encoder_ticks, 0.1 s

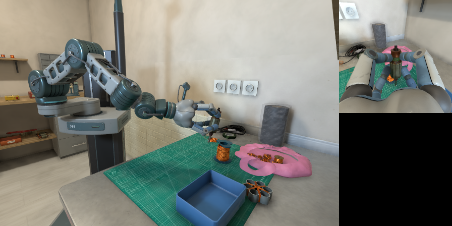R joints 24 -88 58 77 -41 -23 104, 314 612 192, -21 95 -22, 75 1 -66, 37, tips 0 -22 154, 26 0 156, 0 33 156, -31 0 156. Torso joints 537. Camera 920 447 356, -97 0 -23, -1 100 2
2322,1049,2712,2924,1577,1787,3232,37,0,-22,154,26,0,156,0,33,156,-31,0,156,537

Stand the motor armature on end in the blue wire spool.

2287,1069,2794,2862,1516,1691,3211,22,0,-1,143,-16,2,126,1,-9,130,11,2,129,537
